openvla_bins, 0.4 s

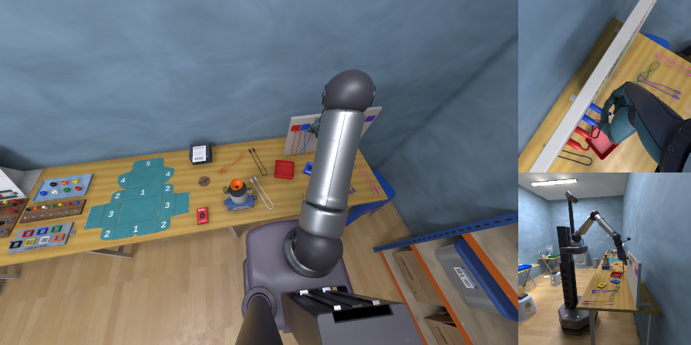R 264 -212 918, -62 25 74, 77 7 63, 0, tips 18 40 106, 19 50 107, 7 46 62, -10 44 56, -22 42 51. Base. Camera 901, 0 -51 -86

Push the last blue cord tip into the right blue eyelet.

128 128 128 128 128 128 0 128 127 129 128 129 130 128 127 129 128 128 128 128 128 128 128 128 128
